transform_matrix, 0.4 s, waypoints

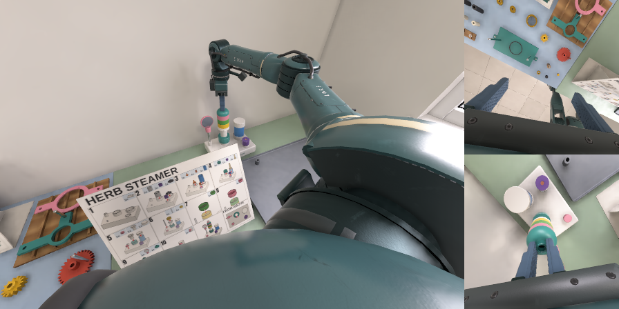R 574 -449 250, 0 0 -100, -76 65 0, 17. L 437 367 447, 0 0 -100, 0 -100 0, 110. Base. Head -43 46. Camera 88 -55 590, 51 -48 -72, -68 -73 0
right matrix: -0.655 -0.756 0.001 0.574 -0.756 0.655 0.000 -0.449 -0.001 -0.001 -1.000 0.250; gripper: 0.017
left matrix: 1.000 0.001 0.001 0.437 0.001 -1.000 0.000 0.367 0.001 0.000 -1.000 0.447; gripper: 0.110
base: 0.000 0.000 0.000
head: -0.749 0.798

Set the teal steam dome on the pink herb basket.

right matrix: -0.655 -0.756 0.007 0.572 -0.756 0.655 0.007 -0.450 -0.009 -0.001 -1.000 0.265; gripper: 0.032
left matrix: 1.000 0.001 0.001 0.438 0.001 -1.000 0.000 0.367 0.001 0.000 -1.000 0.446
